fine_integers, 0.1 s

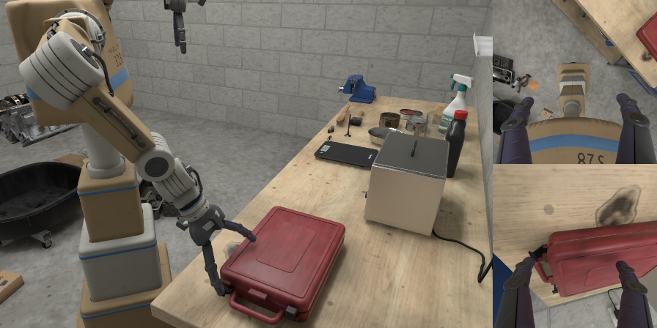R 299 -598 63, 48 -18 -86, 69 68 25, 126, tips 0 -72 147, 0 74 147. L 282 -34 445, 0 0 -100, 0 -100 0, 126, tips 0 75 146, 0 -74 147. Camera 149 -1197 609, 25 86 -44, 96 -29 -1
29949,-59798,6344,10861,23685,574,12610,0,-7227,14746,0,7416,14693,28240,-3405,44514,-31394,0,35,12610,0,7458,14601,0,-7407,14654

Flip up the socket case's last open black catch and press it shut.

28925,-60743,5871,10955,23427,1296,12610,0,-6943,14745,0,7412,14698,28255,-3400,44513,-31391,-6,48,12610,0,7458,14601,0,-7407,14654
